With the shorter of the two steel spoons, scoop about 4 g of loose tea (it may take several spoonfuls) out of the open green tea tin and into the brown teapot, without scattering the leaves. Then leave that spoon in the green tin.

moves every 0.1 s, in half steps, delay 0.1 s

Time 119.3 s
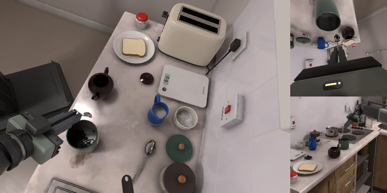C562 R472626294550558564420502560007e427587273

R497506469
R499504492499500502500
hold
R502500501
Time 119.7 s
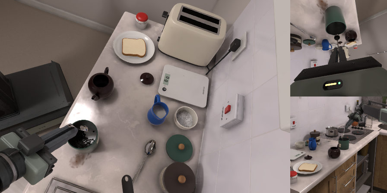C562 R471627286550560562420503561007e426587266

hold
hold
R506534515482502509500
R512568530463502517500
R516582541451504522500
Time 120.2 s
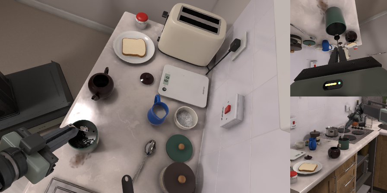C562 R471629286549564560421504561007e428587269

R515578538448504523500
R511564534448506520500
R507548529449508515500
R501532521453508511500
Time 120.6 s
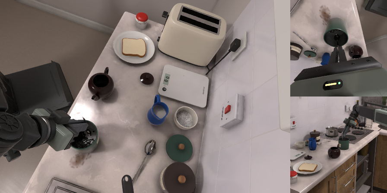C562 R475645295539587531421514560007e434587294

R497520513457508509500
R495512503464508509500
R495508496470508512500
R499508489476508517500
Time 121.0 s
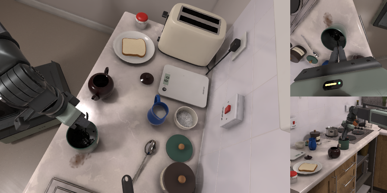C562 R474650298533594500423527558007e436587317

R504510488482508522500
R507510488487508526500
R508508491490506528500
R508506493495504529500
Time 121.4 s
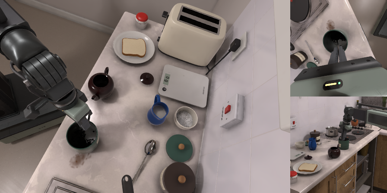C562 R475652295518597485423524559007e445587323

R508504496496504530500
R510498500493502528500
R509492505488502524500
R510484510482502522500
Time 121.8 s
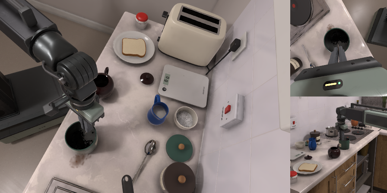C562 R477652294497598480421510560007e459587324

R514478514477502522500
R516470518471502526500
R518460519469504529500
R521448522466504532500
